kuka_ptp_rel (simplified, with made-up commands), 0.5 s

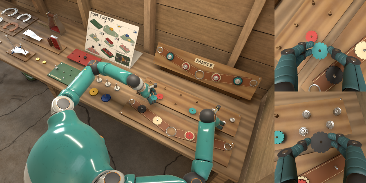R joints 99 62 -53 80 -114 75 -64, 723 -251 920, 54 3 -84, 22 -97 10, 44, tips 0 -31 145, 12 26 146, -12 34 147. L joints 99 57 -54 114 -115 86 -48, 570 80 919, 48 -18 -86, -53 -84 -13, 34, tips 0 26 145, 12 -23 146, -12 -27 147. Torso joints 373. Base. Camera 72 -467 1949, 34 50 -80, 80 -60 -3

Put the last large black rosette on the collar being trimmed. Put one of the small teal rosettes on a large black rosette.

R: PTP_REL {A1 -5.17, A2 8.19, A3 1.56, A4 6.25, A5 0.10, A6 -1.00, A7 4.67}
R: GRIP(29.5)
L: PTP_REL {A1 -0.85, A2 -0.52, A3 -0.44, A4 8.01, A5 -0.96, A6 3.17, A7 7.63}
L: GRIP(19.9)
L: SET_thumb({thumb_x 0.0, thumb_y 1.8, thumb_z 0.9})
L: SET_index({index_x 0.0, index_y -1.3, index_z 0.0})
